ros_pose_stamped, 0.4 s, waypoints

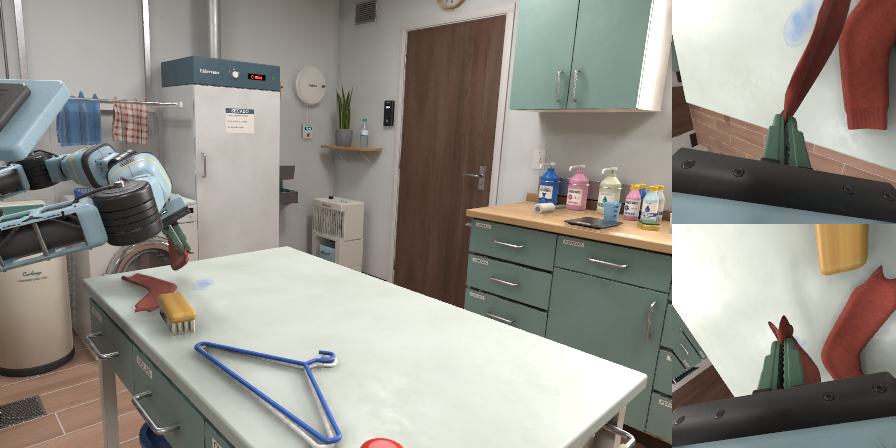R 588 -107 996, 46 -9 -89, -87 16 -46, 3. L 631 117 997, 46 -7 -88, -87 16 -47, 3. Base. Camera 113 -1232 1300, 64 74 -20, 76 -65 3
right_pose: {position: {x: 0.5878, y: -0.1074, z: 0.9965}, orientation: {x: -0.621, y: 0.746, z: -0.185, w: 0.151}}
right_gripper: {position: 0.0033}
left_pose: {position: {x: 0.6310, y: 0.1171, z: 0.9971}, orientation: {x: -0.623, y: 0.745, z: -0.181, w: 0.159}}
left_gripper: {position: 0.0031}
base: {forward: 0.0000, left: 0.0000, turn_left: 0.000}

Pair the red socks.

right_pose: {position: {x: 0.5677, y: -0.1158, z: 0.9480}, orientation: {x: -0.583, y: 0.698, z: -0.321, w: 0.265}}
right_gripper: {position: 0.0031}
left_pose: {position: {x: 0.6125, y: 0.1086, z: 0.9503}, orientation: {x: -0.579, y: 0.700, z: -0.318, w: 0.274}}
left_gripper: {position: 0.0019}
base: {forward: 0.0003, left: 0.0001, turn_left: 0.000}
